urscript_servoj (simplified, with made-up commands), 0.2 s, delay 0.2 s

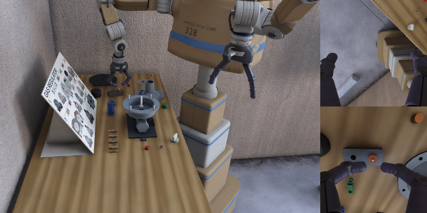R joints 94 55 -126 121 -66 -14 0, 261 -372 50, -7 -8 -99, -89 45 2, 22, tips 0 -19 130, 0 19 130. L joints 137 31 -127 99 -75 36 -120, 398 294 320, 0 0 -100, 0 -100 0, 126, tips 0 75 146, 0 -74 147. Torso joints 549. Base. Camera 1215 617 714, -70 -52 -49, -62 78 5
right: servoj([1.6368, 0.9570, -2.1917, 2.1193, -1.1544, -0.2422, 0.0087])
right: rq_move(211)
right: set_thumb([0.000, -0.019, 0.130])
right: set_index([0.000, 0.019, 0.130])
left: servoj([2.3895, 0.5426, -2.2154, 1.7263, -1.3051, 0.6333, -2.0968])
left: rq_move(0)
left: set_thumb([0.000, 0.075, 0.146])
left: set_index([0.000, -0.074, 0.147])
set_torso([0.549])
set_base([0.000, 0.000, 0.0000])

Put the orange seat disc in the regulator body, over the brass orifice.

right: servoj([1.5845, 0.9344, -2.1967, 2.0737, -1.1213, -0.2704, -0.0038])
right: set_thumb([0.000, -0.020, 0.130])
set_base([0.000, 0.000, 0.0001])
